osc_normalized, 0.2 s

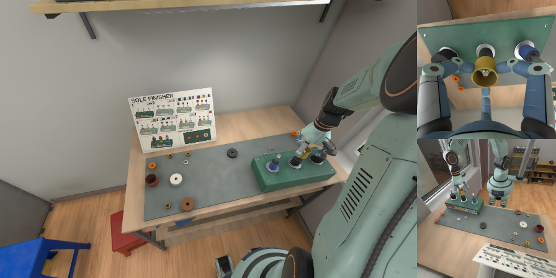R 352 -273 989, 0 1 -100, 59 81 0, 39, tips 0 -30 133, 24 12 132, -23 12 132. Base. Camera 48 194 1534, 63 -13 -76, -21 -98 0

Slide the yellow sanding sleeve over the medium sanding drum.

[-0.001, -0.005, -0.057, 0.000, 0.000, 0.000, 0.66, 0.000, 0.000, 0.000, 0.000, 0.000, 0.000, 0.000, 0.000, 0.000, 0.000, 0.000, 0.000]
